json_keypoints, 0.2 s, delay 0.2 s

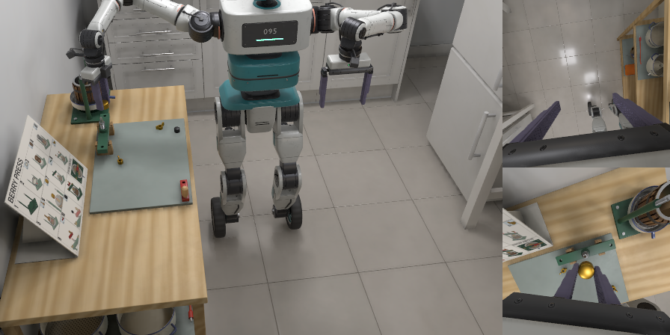R 194 -623 201, 1 0 -100, -90 45 -1, 37. L 492 181 335, 0 0 -100, 0 -100 0, 128. Base. Camera 1924 -370 1354, -74 13 -66, 16 99 1
{"right": {"points": [193.2, -623.0, 320.9, 219.5, -635.8, 201.1, 168.2, -610.3, 200.8]}, "left": {"points": [491.8, 181.1, 454.6, 491.9, 107.2, 334.6, 491.8, 255.2, 334.6]}, "base": [0.0, 0.0, 0.000]}

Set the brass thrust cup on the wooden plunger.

{"right": {"points": [124.4, -676.8, 364.7, 137.6, -693.3, 244.8, 111.7, -660.6, 244.7]}, "left": {"points": [491.7, 181.2, 454.6, 491.9, 107.2, 334.6, 491.8, 255.2, 334.7]}, "base": [-0.1, 0.0, 0.000]}
